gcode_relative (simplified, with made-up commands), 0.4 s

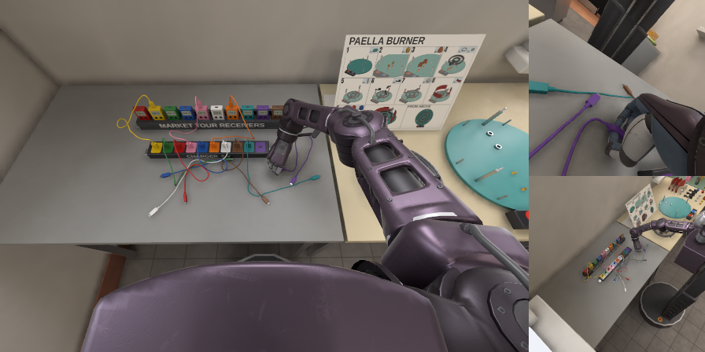R 461 -56 803, -3 1 -100, -88 47 3, 2, tips 15 26 91, 15 46 92, 6 36 62, -8 34 55, -18 33 50. Base. Head 0 63. Camera 115 -1 1435, 45 0 -89, 0 -100 0

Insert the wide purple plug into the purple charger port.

G91 G1 X-0.2 Y0.4 Z8.5 A0.0 B0.0 C0.0 S0.0
M100 (thumb) 0.0 4.7 -2.3
M100 (index) 1.0 -5.0 -2.3
M100 (middle) 0.1 0.1 -3.9
M100 (ring) 0.0 0.0 -2.1
M100 (little) 0.9 0.0 -3.4
